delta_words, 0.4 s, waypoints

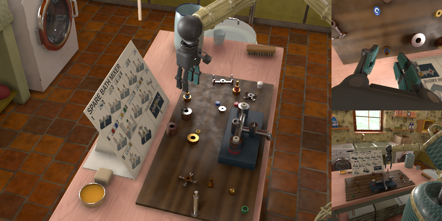R 81 967 1279, 0 100 0, -69 0 -73, 51. Base. Camera 1925, 0 65 76, 100 0 0

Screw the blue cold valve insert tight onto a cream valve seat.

R left 1 down 66 away 1 B500500500
